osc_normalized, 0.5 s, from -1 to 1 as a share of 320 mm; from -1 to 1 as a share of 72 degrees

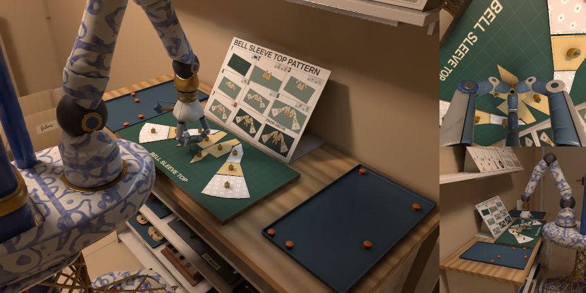R 376 22 50, 0 -1 -100, 95 31 0, 9, tips 0 -13 132, 11 6 132, -11 6 131. Base. Camera -207 -798 693, 54 63 -55, 76 -65 0

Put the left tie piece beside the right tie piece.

[-0.004, -0.006, -0.022, 0.000, 0.000, 0.000, 1.00, 0.000, 0.000, 0.000, 0.000, 0.000, 0.000, 0.000, 0.000, 0.000, 0.000, 0.000, 0.000]
